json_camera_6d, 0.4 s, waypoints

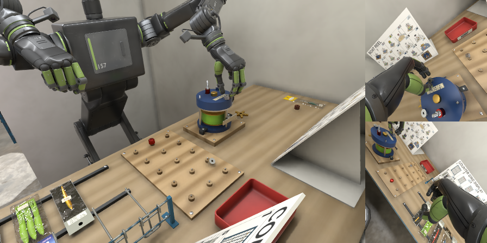R -266 -64 502, 7 87 49, 91 14 -38, 13, tips 18 27 106, 18 67 108, 6 43 74, -10 40 66, -22 39 60. L 140 -94 657, 7 87 49, -72 -30 63, 20, tips 15 -29 125, 24 -64 125, 6 -64 125, -10 -39 64, -22 -40 58. Base. Camera 408, -7 -87 -49
{"right": {"position": [-0.266, -0.064, 0.502], "rotation": [0.400, -0.475, 0.784, 0.914, 0.142, -0.380], "gripper": 0.013, "thumb": [0.018, 0.027, 0.106], "index": [0.018, 0.067, 0.108], "middle": [0.006, 0.043, 0.074], "ring": [-0.010, 0.040, 0.066], "little": [-0.022, 0.039, 0.060]}, "left": {"position": [0.140, -0.094, 0.657], "rotation": [-0.692, 0.397, -0.603, -0.719, -0.299, 0.628], "gripper": 0.020, "thumb": [0.015, -0.029, 0.125], "index": [0.024, -0.064, 0.125], "middle": [0.006, -0.064, 0.125], "ring": [-0.010, -0.039, 0.064], "little": [-0.022, -0.040, 0.058]}, "base": [0.000, 0.000, 0.000]}

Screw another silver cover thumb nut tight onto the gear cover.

{"right": {"position": [-0.267, -0.063, 0.502], "rotation": [0.400, -0.476, 0.783, 0.914, 0.141, -0.381], "gripper": 0.014, "thumb": [0.018, 0.026, 0.106], "index": [0.017, 0.068, 0.108], "middle": [0.006, 0.044, 0.074], "ring": [-0.010, 0.040, 0.066], "little": [-0.021, 0.039, 0.059]}, "left": {"position": [0.140, -0.094, 0.655], "rotation": [0.132, 0.480, -0.867, -0.989, 0.125, -0.082], "gripper": 0.020, "thumb": [0.015, -0.029, 0.125], "index": [0.024, -0.064, 0.125], "middle": [0.006, -0.064, 0.125], "ring": [-0.010, -0.040, 0.066], "little": [-0.022, -0.040, 0.059]}, "base": [0.000, 0.000, 0.000]}
